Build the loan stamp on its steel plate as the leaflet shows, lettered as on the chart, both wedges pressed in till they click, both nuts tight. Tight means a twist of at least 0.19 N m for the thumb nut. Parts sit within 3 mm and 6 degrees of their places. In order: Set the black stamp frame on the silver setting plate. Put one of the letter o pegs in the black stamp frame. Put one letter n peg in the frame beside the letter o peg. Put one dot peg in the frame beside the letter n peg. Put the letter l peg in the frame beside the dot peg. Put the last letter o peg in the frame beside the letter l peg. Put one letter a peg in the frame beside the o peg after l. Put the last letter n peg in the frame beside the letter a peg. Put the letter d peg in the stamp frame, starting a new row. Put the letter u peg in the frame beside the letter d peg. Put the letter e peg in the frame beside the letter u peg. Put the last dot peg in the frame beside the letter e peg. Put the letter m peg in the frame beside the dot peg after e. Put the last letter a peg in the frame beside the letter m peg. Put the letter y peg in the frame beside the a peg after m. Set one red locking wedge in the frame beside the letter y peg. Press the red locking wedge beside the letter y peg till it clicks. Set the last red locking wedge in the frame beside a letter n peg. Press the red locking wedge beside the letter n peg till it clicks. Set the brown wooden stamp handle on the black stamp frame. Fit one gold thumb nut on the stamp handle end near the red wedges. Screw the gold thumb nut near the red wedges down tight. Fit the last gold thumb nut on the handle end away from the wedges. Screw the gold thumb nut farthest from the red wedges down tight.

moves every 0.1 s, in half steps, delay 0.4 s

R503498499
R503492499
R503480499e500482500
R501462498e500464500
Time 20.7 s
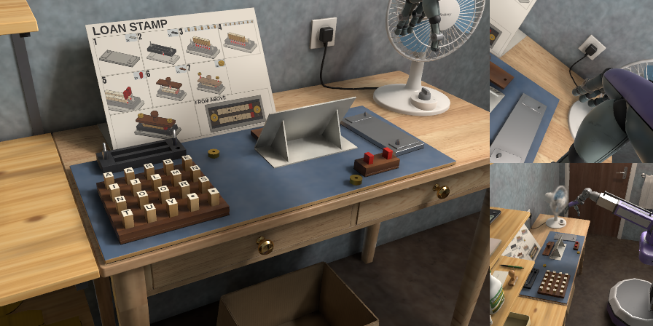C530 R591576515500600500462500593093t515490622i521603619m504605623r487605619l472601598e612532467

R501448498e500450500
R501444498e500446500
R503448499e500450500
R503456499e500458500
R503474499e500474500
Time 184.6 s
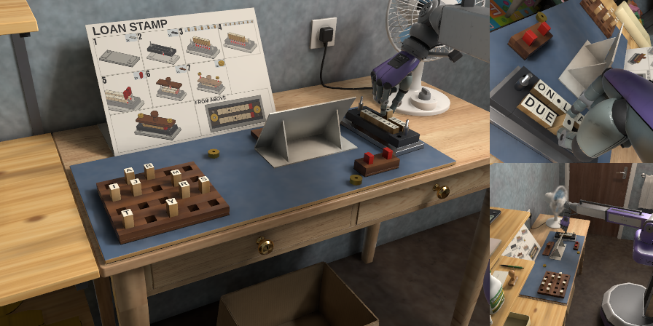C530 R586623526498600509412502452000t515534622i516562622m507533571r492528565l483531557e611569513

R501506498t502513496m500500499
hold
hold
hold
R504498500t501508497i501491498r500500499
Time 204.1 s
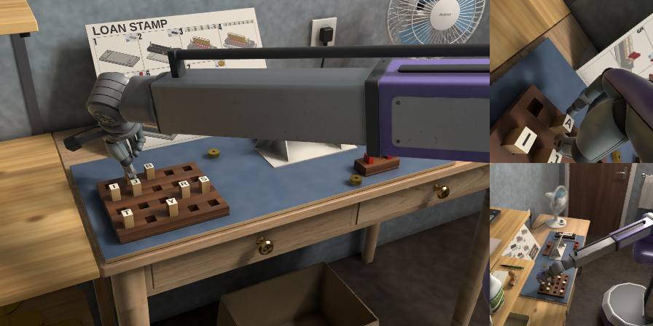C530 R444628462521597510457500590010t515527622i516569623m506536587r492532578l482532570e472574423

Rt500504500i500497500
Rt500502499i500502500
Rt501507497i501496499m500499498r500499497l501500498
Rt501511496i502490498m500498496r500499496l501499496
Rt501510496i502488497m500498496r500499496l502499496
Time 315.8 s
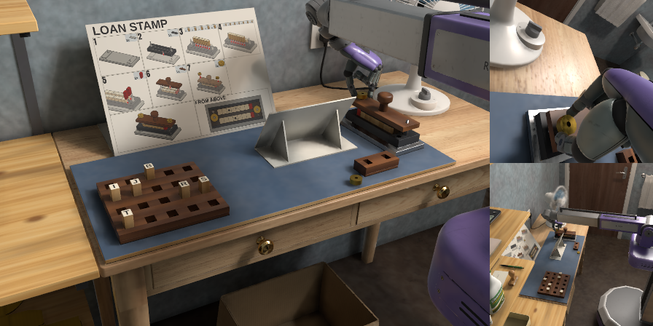C530 R573618542500600500599500488006t515528622i515567623m507533571r492528565l484531557e553565520

R501498498502386501500t500496500i500502500m500500506r499501505l499500505
R503498497501388503500m500500507r499501506l500499507
R501496498501388503500t501499501i500502500m499502510r499502509l499501509
R503496497503388503500r500502505l500501505
R503496499503388503500r500502505l500501503
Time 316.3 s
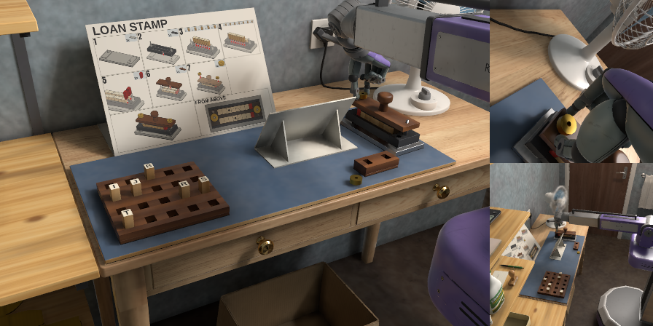C530 R573618542501600499567501574012t514524621i515570623m507532571r492528566l483531557e562565497

R504496500503388503500m500501503l500501502
R504496502501388503500m500501503l500501505
R503496499500390504500m500501503
R502496501498388504500m500501503
R502496501498388504500m500501502
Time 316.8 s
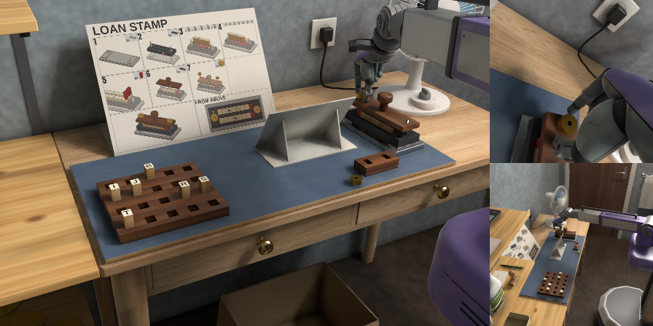C530 R573618541502600499477502597015t515523622i515572623m506534582r492531576l483531566e584565490

R502496501498386504500l500501501
R501496498498392504500
R500496500498430504500
R502496501497470501500
hold
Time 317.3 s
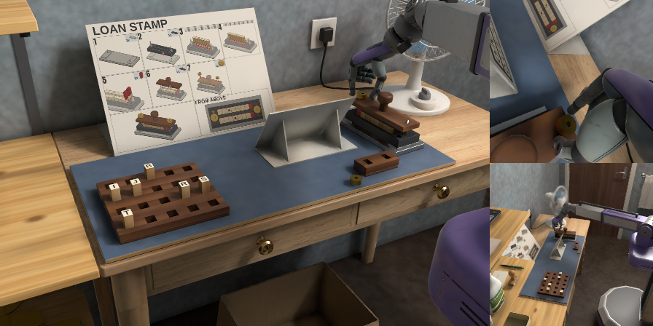C530 R573618541502600500408501538016t515523622i515572623m506536586r492531578l482532570e600565507

R501498498
hold
R501498498
Rt500503500i500498500
Rt500506500i500495500
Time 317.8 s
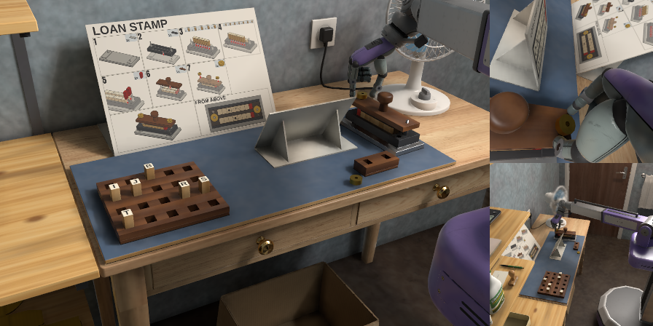C530 R573618542501600500400501498016t515523622i515572623m506536587r492531578l482532570e602565521

Ri500494500
Rt500505500i500494500
Rt500505499i500495499
Rt500502499i500498500
Rt501506498i501494499m500500499r500500498l500500499
Rt501510497i501489498m500498496r500499496l501499496
Rt501512496i502487497
R501498498502508501500t501512496m500498496r500499496l502499496
